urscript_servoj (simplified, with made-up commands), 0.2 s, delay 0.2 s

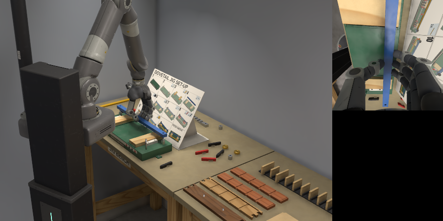R joints 4 32 11 123 -22 30 33, 506 36 105, 2 -1 -100, 92 -38 2, 18, tips 0 -20 174, 30 21 178, 0 21 177, -30 21 178. Torso joints 881. Base. Camera -1190 -1150 1053, 78 48 -40, 52 -85 0
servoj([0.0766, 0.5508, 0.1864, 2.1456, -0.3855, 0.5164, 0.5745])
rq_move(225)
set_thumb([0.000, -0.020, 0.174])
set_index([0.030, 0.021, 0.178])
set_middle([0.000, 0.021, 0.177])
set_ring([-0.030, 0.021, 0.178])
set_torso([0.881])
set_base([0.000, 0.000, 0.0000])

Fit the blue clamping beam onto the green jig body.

servoj([0.0669, 0.5746, 0.1756, 2.1423, -0.3865, 0.4914, 0.5880])
rq_move(249)
set_thumb([0.000, 0.001, 0.165])
set_index([0.030, 0.008, 0.173])
set_middle([0.000, 0.010, 0.174])
set_ring([-0.030, 0.009, 0.173])
set_base([0.000, 0.000, 0.0002])
